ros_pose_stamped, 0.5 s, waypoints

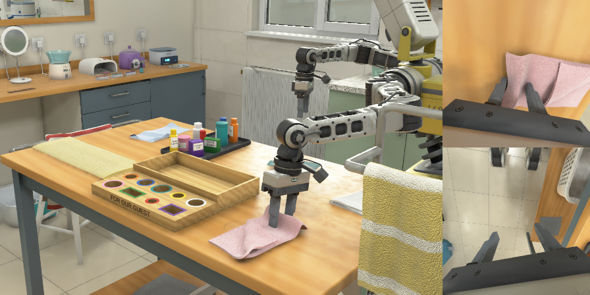R 429 24 83, 0 1 -100, -31 95 1, 75. L 50 738 16, 2 12 -99, 19 97 12, 40. Base. Camera -549 1680 553, 61 -73 -31, -77 -64 1
right_pose: {position: {x: 0.4291, y: 0.0244, z: 0.0827}, orientation: {x: -0.155, y: 0.988, z: 0.003, w: 0.000}}
right_gripper: {position: 0.0749}
left_pose: {position: {x: 0.0496, y: 0.7377, z: 0.0164}, orientation: {x: 0.097, y: 0.994, z: 0.059, w: 0.006}}
left_gripper: {position: 0.0395}
base: {forward: 0.0000, left: 0.0000, turn_left: 0.000}

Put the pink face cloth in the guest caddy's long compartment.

right_pose: {position: {x: 0.4291, y: 0.0248, z: 0.0827}, orientation: {x: -0.155, y: 0.988, z: 0.003, w: 0.000}}
left_pose: {position: {x: 0.0508, y: 0.7452, z: 0.0135}, orientation: {x: 0.097, y: 0.992, z: 0.081, w: 0.007}}
left_gripper: {position: 0.0255}
